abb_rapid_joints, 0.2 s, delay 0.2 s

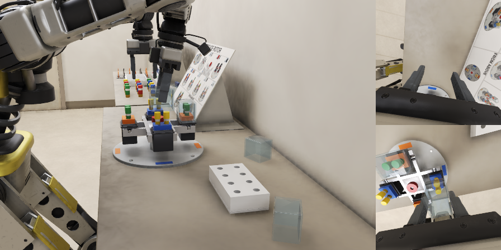R joints 111 23 -103 107 -61 83 -102, 340 -42 177, -20 0 -98, 1 -100 0, 46. L joints 116 82 -106 125 -81 96 -47, 330 333 172, 0 0 -100, 100 0 0, 60. Torso joints 330. Base. Camera 225 -960 367, 19 94 -28, 98 -20 0
T_ROB_R: MoveAbsJ [111.4,22.8,-102.7,106.7,-60.8,82.9,-101.8], vmax, fine, tool0;
T_ROB_R: g_MoveTo 46.2;
T_ROB_L: MoveAbsJ [116.1,81.8,-105.5,124.7,-80.9,96.4,-47.1], vmax, fine, tool0;
T_ROB_L: g_MoveTo 60.2;
Set_torso [330.0];
Set_base [0.0,0.0,0.0];

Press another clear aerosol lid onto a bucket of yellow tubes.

T_ROB_R: MoveAbsJ [110.7,23.0,-103.3,107.0,-61.6,82.2,-101.3], vmax, fine, tool0;
T_ROB_R: g_MoveTo 36.0;
Set_base [-0.1,0.0,0.0];
